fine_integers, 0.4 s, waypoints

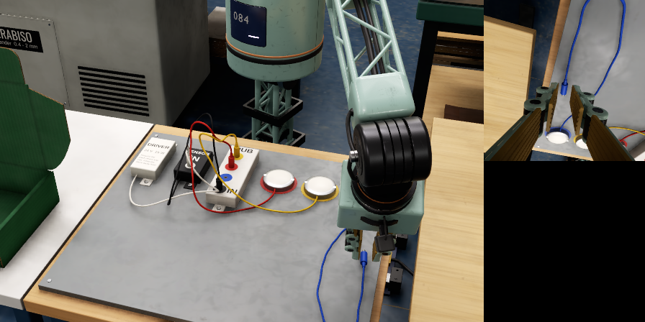R 694 682 65, -38 -20 -90, 47 -88 0, 22. Base. Camera 1480 1013 853, -64 -49 -59, -61 80 -1
69448,68180,6482,28787,7174,-6441,2247,0,0,0

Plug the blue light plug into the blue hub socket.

67860,67285,2717,28899,7068,-6314,2242,-2,1,0
